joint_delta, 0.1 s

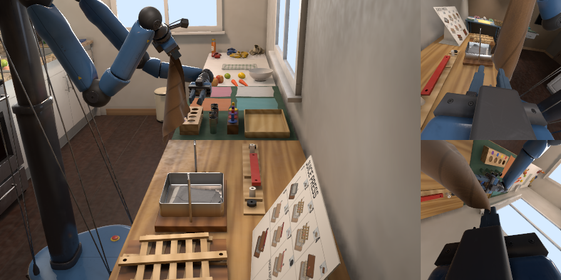R joints 1 18 128 53 -114 -169, 494 -61 453, 25 72 -64, -50 67 56, 2. L joints 6 29 49 76 -103 -105, 551 56 240, -16 -97 -19, -99 16 0, 31. Torso joints 842. Base. Camera 662 -1465 709, -3 92 -40, 100 2 -3

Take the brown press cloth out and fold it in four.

R500500500501500500498 L471507478515514489496 B500500500
